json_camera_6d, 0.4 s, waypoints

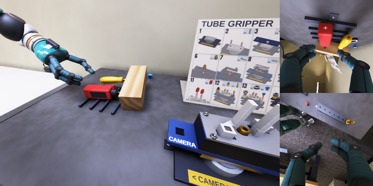R 388 68 -160, 0 83 56, 98 -12 17, 22, tips 0 -20 145, 12 19 146, -12 20 147. L -201 -66 341, 79 57 22, 17 -55 82, 58, tips 0 38 146, 12 -38 147, -12 -37 147. Base. Head 46 34. Camera 240, 0 -82 -57
{"right": {"position": [0.388, 0.068, -0.160], "rotation": [-0.212, -0.544, 0.811, 0.977, -0.121, 0.175], "gripper": 0.022, "thumb": [0.000, -0.020, 0.145], "index": [0.012, 0.019, 0.146], "middle": [-0.012, 0.020, 0.147]}, "left": {"position": [-0.201, -0.066, 0.341], "rotation": [-0.587, 0.609, 0.534, 0.171, -0.551, 0.817], "gripper": 0.058, "thumb": [0.000, 0.038, 0.146], "index": [0.012, -0.038, 0.147], "middle": [-0.012, -0.037, 0.147]}, "base": [0.000, 0.000, 0.000], "head": [0.800, 0.601]}

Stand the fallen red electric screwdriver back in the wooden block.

{"right": {"position": [0.388, 0.068, -0.160], "rotation": [-0.212, -0.544, 0.812, 0.977, -0.121, 0.175], "gripper": 0.022, "thumb": [0.000, -0.019, 0.146], "index": [0.012, 0.019, 0.146], "middle": [-0.012, 0.020, 0.147]}, "left": {"position": [-0.217, -0.062, 0.347], "rotation": [-0.545, 0.636, 0.546, 0.173, -0.552, 0.816], "gripper": 0.059, "thumb": [0.000, 0.038, 0.146], "index": [0.012, -0.038, 0.147], "middle": [-0.012, -0.037, 0.147]}, "base": [0.000, 0.000, 0.000], "head": [0.800, 0.601]}
